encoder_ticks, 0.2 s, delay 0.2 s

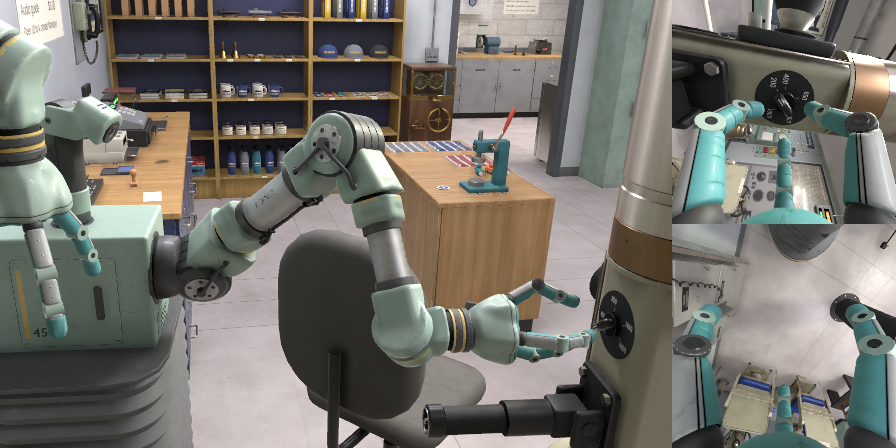R joints 139 -13 -108 36 -98 148 82, 446 82 1249, 0 0 -100, 0 100 0, 142, tips 0 -82 147, 71 41 147, -71 41 147. L joints -25 144 -30 110 -164 95 161, 350 751 1126, 2 100 0, -64 1 77, 53, tips 0 35 147, 30 -17 146, -30 -17 146. Torso joints 274. Camera 1103 325 1565, -93 11 -35, 11 99 2
3633,1896,820,2453,934,3731,2979,142,0,-82,147,71,41,147,-71,41,147,1766,3688,1706,3303,178,3130,3875,53,0,35,147,30,-17,146,-30,-17,146,274

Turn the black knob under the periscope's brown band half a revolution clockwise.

3634,1897,819,2452,934,3732,2978,142,0,-82,147,71,41,147,-71,41,147,1757,3664,1688,3246,180,3076,3887,45,0,31,146,26,-15,145,-26,-15,145,274
